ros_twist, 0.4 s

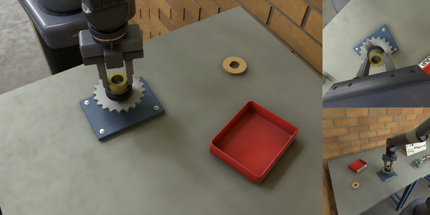R 474 -51 979, -1 0 -100, 38 92 0, 39. Camera 946 -237 1522, -52 32 -79, 54 84 -2

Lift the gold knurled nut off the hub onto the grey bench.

twist: {linear: {x: 0.000, y: -0.002, z: 0.009}, angular: {x: 0.00, y: 0.00, z: 0.06}}
gripper: {position: 0.030}
